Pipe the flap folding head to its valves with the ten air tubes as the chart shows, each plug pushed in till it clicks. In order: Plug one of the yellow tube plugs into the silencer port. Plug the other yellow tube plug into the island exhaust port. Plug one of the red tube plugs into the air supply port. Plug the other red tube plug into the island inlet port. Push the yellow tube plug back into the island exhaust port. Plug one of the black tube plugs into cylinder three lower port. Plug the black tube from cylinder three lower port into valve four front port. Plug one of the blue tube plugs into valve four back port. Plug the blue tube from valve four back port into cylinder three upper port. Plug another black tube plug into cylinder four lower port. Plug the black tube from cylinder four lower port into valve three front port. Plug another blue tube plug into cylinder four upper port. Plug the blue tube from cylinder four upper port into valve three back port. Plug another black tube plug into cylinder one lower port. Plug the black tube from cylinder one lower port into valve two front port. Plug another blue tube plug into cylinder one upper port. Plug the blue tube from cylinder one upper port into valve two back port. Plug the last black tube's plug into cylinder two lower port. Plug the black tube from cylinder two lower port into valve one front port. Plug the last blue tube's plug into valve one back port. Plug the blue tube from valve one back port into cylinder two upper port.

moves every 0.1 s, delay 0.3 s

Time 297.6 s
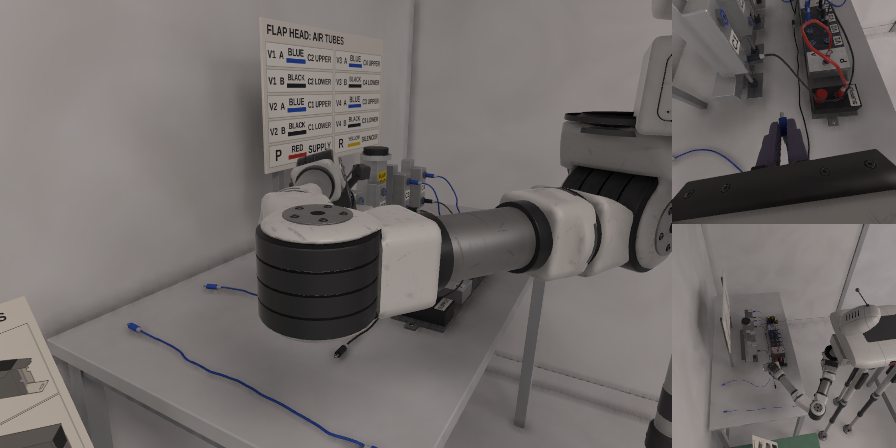C516 R513572462523575563594500465010e498527334

R505486510500481499500e502464511
R506487511500482500500
R508488512500482500500
R509489514500481500500e495482527
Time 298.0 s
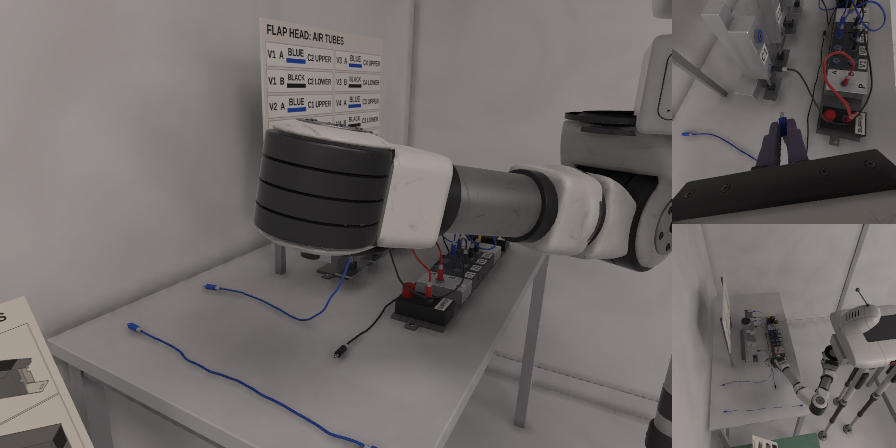C516 R514566465507575566599500489010e499515336

R510492515500481500500e489499533
R511496516500481500500e487503539
R512499516500481499500
R512500516500481500500e491501549
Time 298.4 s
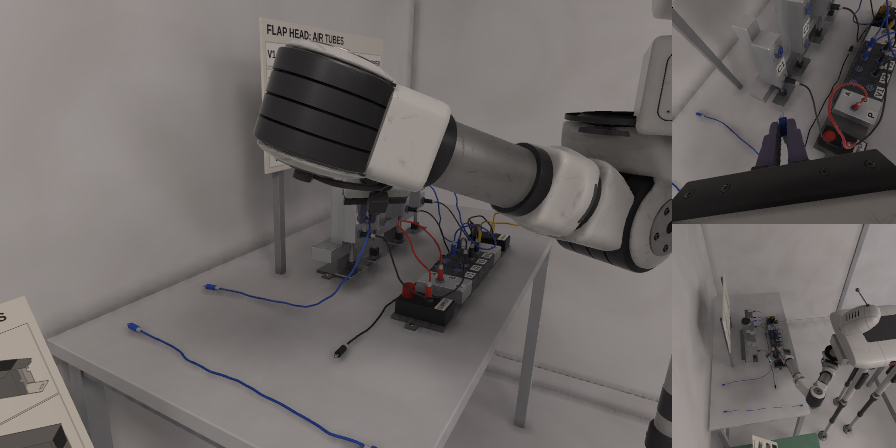C516 R517560470489575566599501516010e498503346

R511500515500481500500e492506550
R511500514500481500500e498499552
R512501515500481500500e503492553
R514500518500481500500e505502559
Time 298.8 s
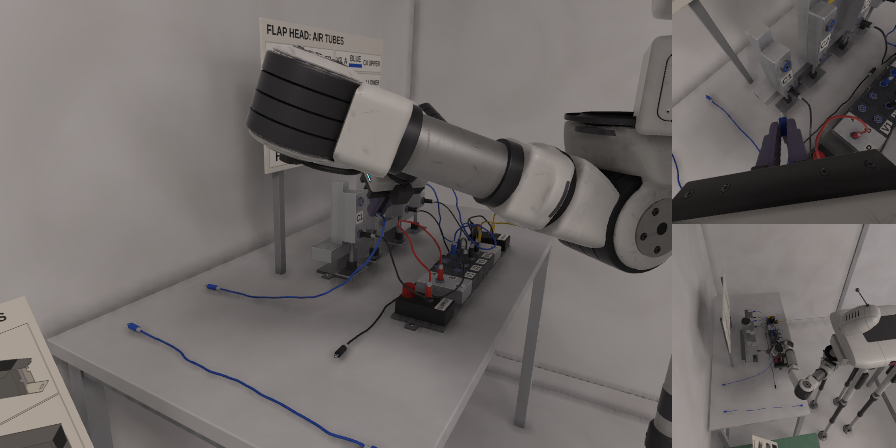C516 R523559478469574559589500546010e493505370

R515501518500481500500e506509559
R513502516499481500500e511505555
R508501515499483500500
R501500517500487500500
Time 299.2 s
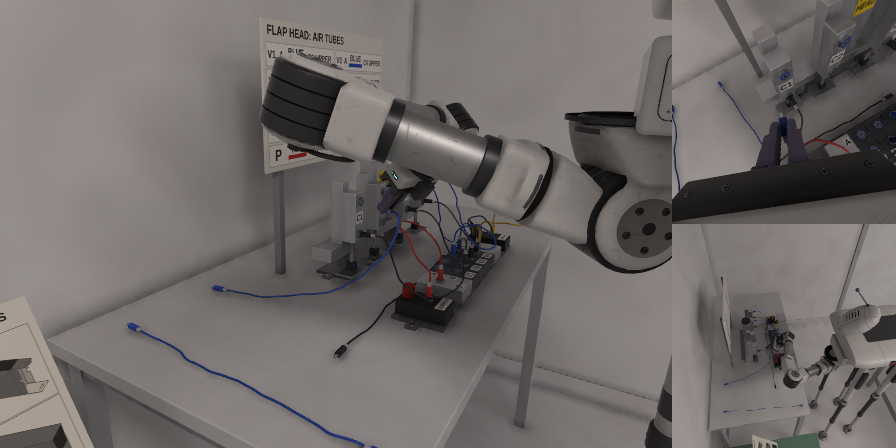C516 R528559485454574549572500569010e494505394

R494500515500492500500
R488500512
R489500507
R494500503
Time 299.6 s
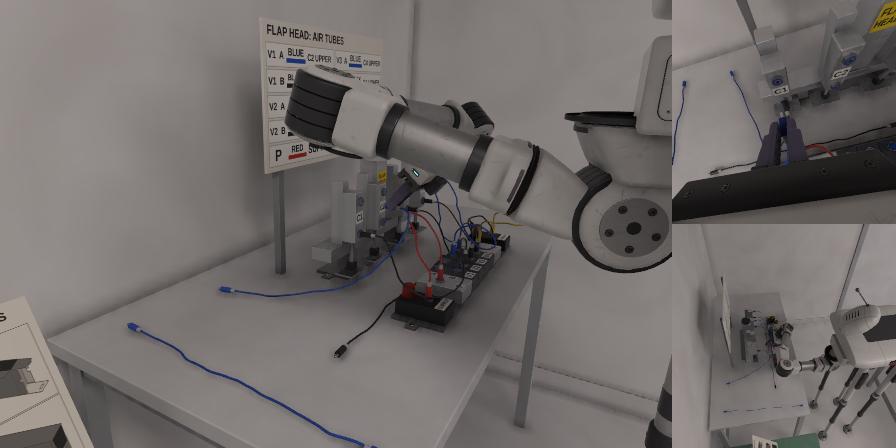C516 R531560492444575536555500584010e499506408

hold
hold
hold
hold
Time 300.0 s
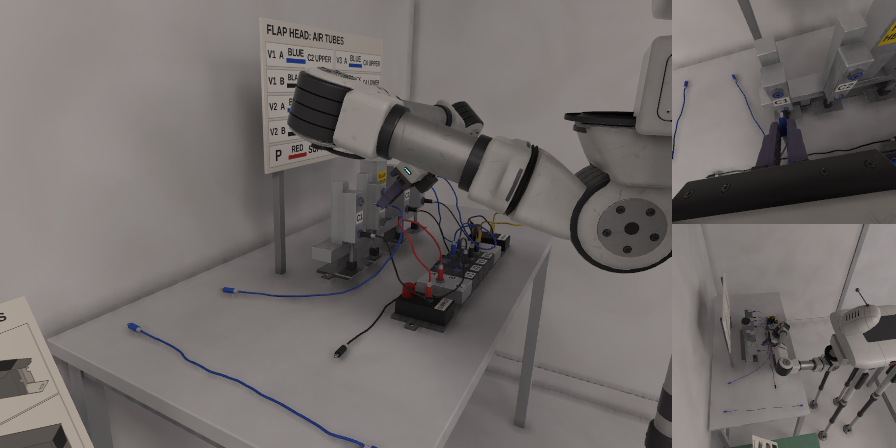C516 R527560495444575536554500584010e499506408

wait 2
R496500502
R492499505500499499500
R490499506499499499500
R490499506
R491500505
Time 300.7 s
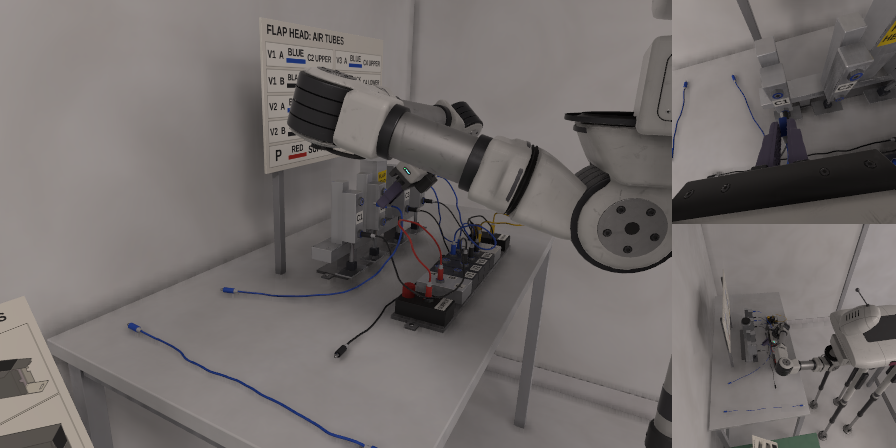C516 R526560495444575536554500584010e498506407

R492500505
R494500504
R495500503
R497500502
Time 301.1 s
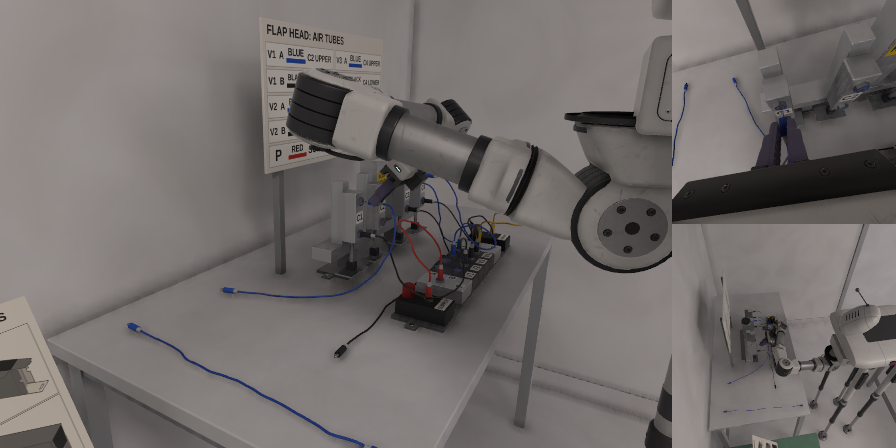C516 R522559498444575535553501585010e498507407

R498500502
hold
hold
R496500503501500500500
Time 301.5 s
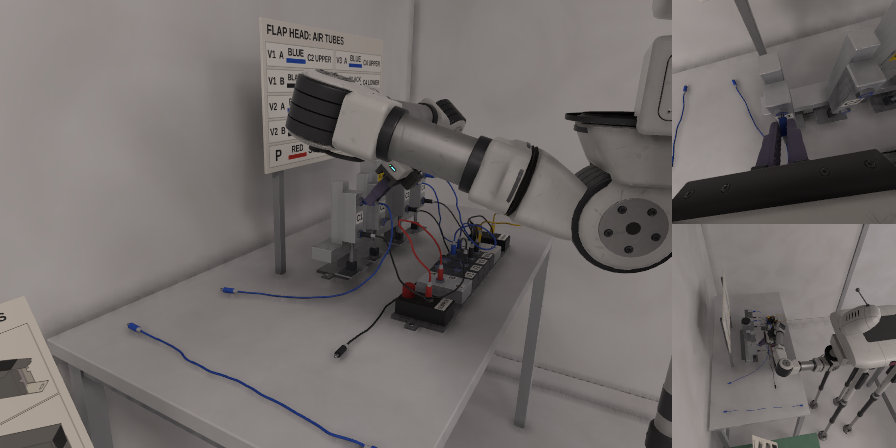C516 R521559499444576534553501585010e498507407

R494500504
R492500505
R491500506
R492500505
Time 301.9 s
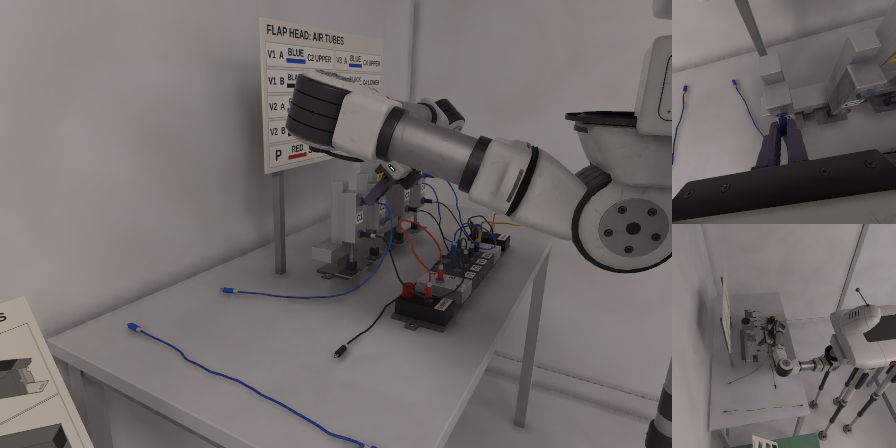C516 R520559499445576534553500585010e498507407

R493500505
hold
hold
R496500503
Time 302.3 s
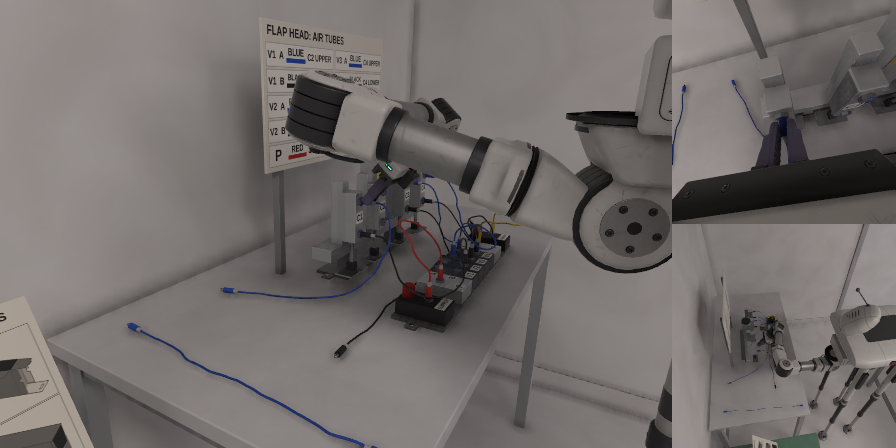C516 R519559500446577534553500585010e498507407

R499500501
R501500500
R502500499
hold
hold
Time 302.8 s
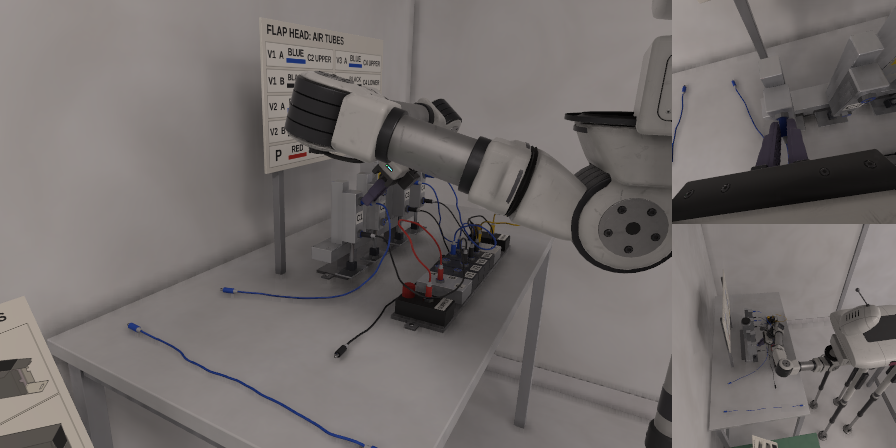C516 R519559500445576535553500585010e498507407

R501500500499500500518
R500500500
hold
hold
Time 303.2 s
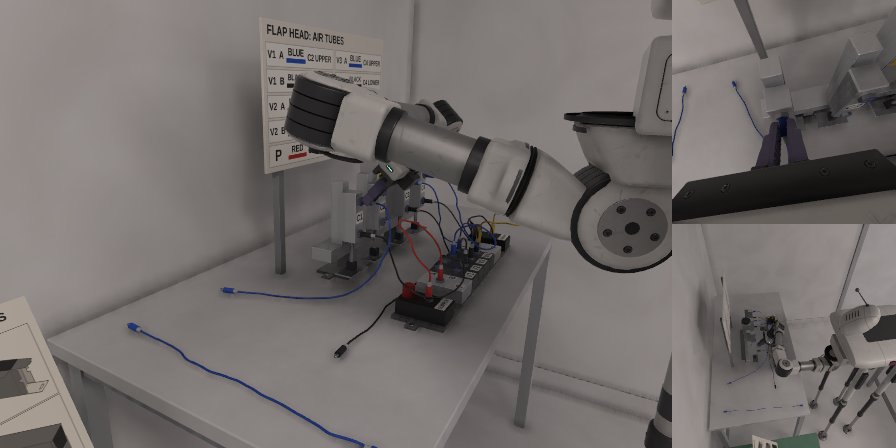C516 R519559500444575535553500585010e498507407

hold
hold
hold
hold
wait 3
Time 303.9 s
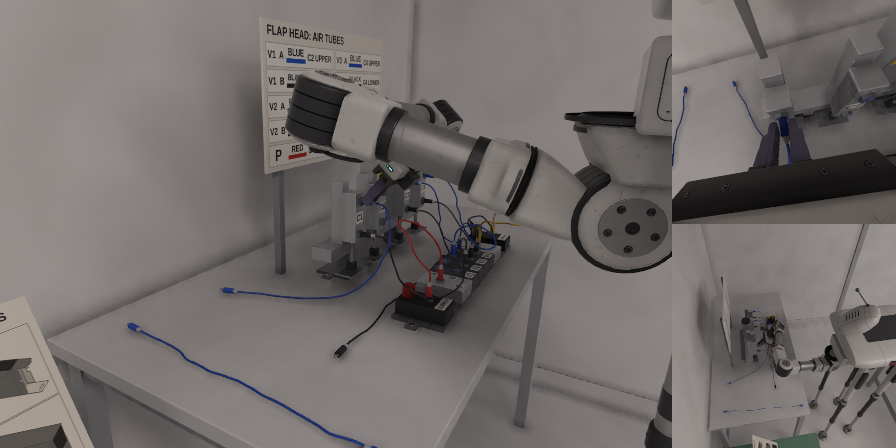C516 R519559500444575534553501585022e498507407

R504494498
R510486494
R517477487501498500500
R516472482501497501500
R493475486501496502500
